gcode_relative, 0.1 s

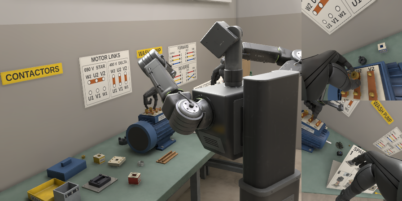R 382 -266 302, 0 0 -100, 100 0 0, 81, tips 13 -10 103, 18 89 104, 3 90 105, -11 90 102, -24 88 86. L 592 19 200, 1 -1 -100, -62 -79 0, 12, tips 13 -22 105, 13 -57 105, 5 -36 62, -8 -34 55, -18 -33 50. Base. Camera -687 822 599, 82 -52 -23, -55 -84 -7

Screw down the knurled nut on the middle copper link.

T2 G91 G1 X0.0 Y0.0 Z0.0 A0.0 B0.0 C0.0 S9.0
T2 M100 (thumb) 0.1 -4.1 0.0
T2 M100 (index) 0.1 2.0 0.1
